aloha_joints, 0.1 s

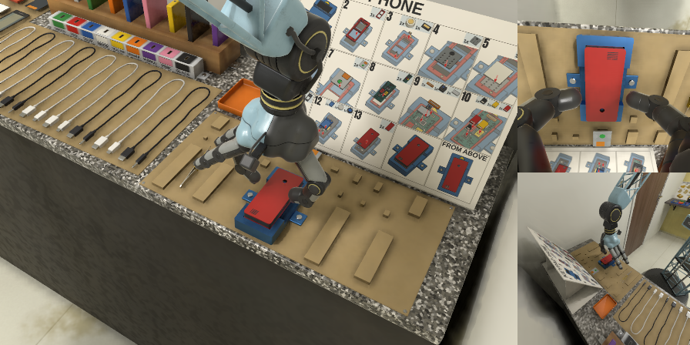R joints 13 49 27 94 -27 45 -101, 769 82 54, -3 2 -100, -60 80 3, 54, tips 0 -39 161, 30 125 157, 0 38 165, -30 125 157. Torso joints 605. Base. Camera 537 -428 673, 26 64 -72, 93 -37 0
[0.222, 0.859, 0.473, 1.638, -0.470, 0.784, -1.764, 0.35, 0.000, -0.039, 0.161, 0.030, 0.125, 0.157, 0.000, 0.038, 0.165, -0.030, 0.125, 0.157, 0.605, 0.000, 0.000, 0.000]

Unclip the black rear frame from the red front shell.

[0.217, 0.891, 0.468, 1.628, -0.474, 0.766, -1.764, 0.35, 0.000, -0.040, 0.162, 0.030, 0.125, 0.156, 0.000, 0.038, 0.165, -0.030, 0.125, 0.156, 0.605, 0.000, 0.000, 0.000]
